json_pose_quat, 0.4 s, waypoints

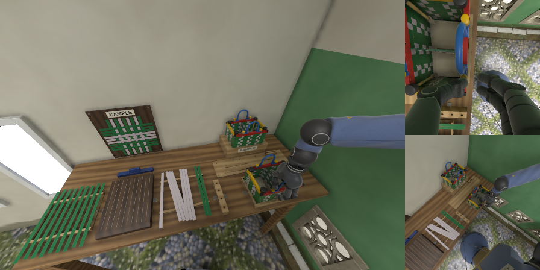R 484 -362 195, -1 0 -100, -97 -24 1, 18, tips 0 -21 177, 15 20 178, -15 19 178. Base. Camera 141 -5 832, 76 3 -65, 4 -100 0
{"arm": {"position": [0.484, -0.362, 0.195], "rotation": [0.004, 0.788, -0.615, -0.001], "gripper": 0.018, "thumb": [0.000, -0.021, 0.177], "index": [0.015, 0.020, 0.178], "middle": [-0.015, 0.019, 0.178]}, "base": [0.000, 0.000, 0.000]}

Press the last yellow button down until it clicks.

{"arm": {"position": [0.484, -0.365, 0.189], "rotation": [0.001, 0.788, -0.615, 0.001], "thumb": [0.000, -0.022, 0.176], "index": [0.015, 0.019, 0.178]}}
